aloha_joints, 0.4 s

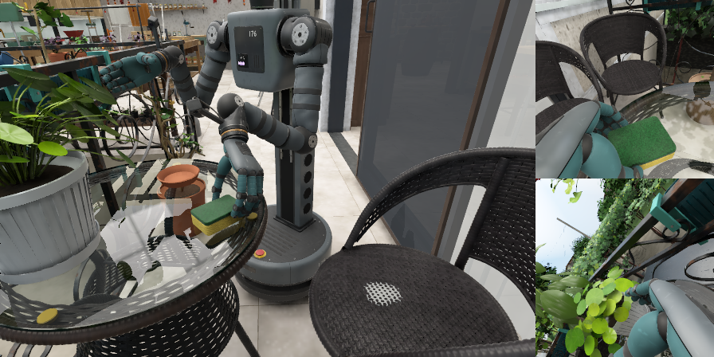R joints 11 24 -9 144 22 -62 113, 448 -74 927, 50 86 2, 85 -49 -20, 96, tips 15 -12 123, 21 106 124, 4 106 125, -13 107 122, -28 104 102. L joints 9 7 -7 117 -31 -99 90, 453 273 680, 47 -3 -88, -7 -100 0, 61, tips 15 -9 124, 21 -85 126, 4 -85 125, -12 -84 122, -27 -89 109. Torso joints 535. Camera 766 711 1008, -63 -63 -46, -70 72 -4
[0.165, 0.119, -0.119, 2.044, -0.548, -1.735, 1.576, 0.63, 0.015, -0.009, 0.124, 0.021, -0.085, 0.126, 0.004, -0.085, 0.125, -0.012, -0.084, 0.122, -0.027, -0.089, 0.109, 0.193, 0.413, -0.155, 2.512, 0.386, -1.078, 1.974, 1.00, 0.015, -0.012, 0.123, 0.021, 0.106, 0.124, 0.004, 0.106, 0.125, -0.013, 0.107, 0.122, -0.028, 0.104, 0.102, 0.535]

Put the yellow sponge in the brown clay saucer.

[0.165, 0.119, -0.119, 2.044, -0.548, -1.735, 1.576, 0.41, 0.015, -0.014, 0.124, 0.021, -0.077, 0.126, 0.004, -0.078, 0.125, -0.012, -0.078, 0.122, -0.027, -0.080, 0.109, 0.193, 0.413, -0.155, 2.512, 0.386, -1.078, 1.974, 1.00, 0.015, -0.012, 0.123, 0.021, 0.106, 0.124, 0.004, 0.106, 0.125, -0.013, 0.107, 0.122, -0.028, 0.104, 0.102, 0.535]
